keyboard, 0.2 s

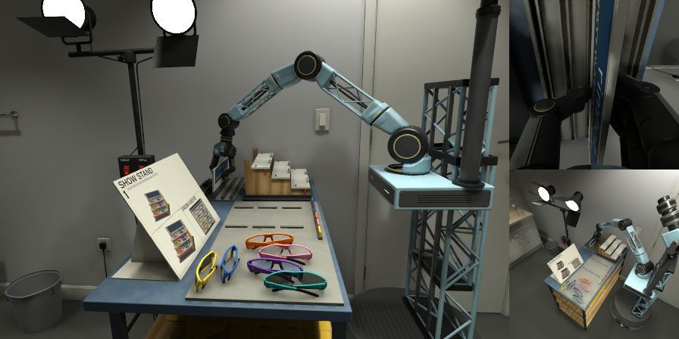R -181 376 1570, -19 98 2, -98 -19 11, 0, tips 0 -13 175, 30 10 178, 0 10 178, -30 10 178. Base. Camera 452, -1 22 98, 100 3 0

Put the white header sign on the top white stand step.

> d11 r17 s2 x1
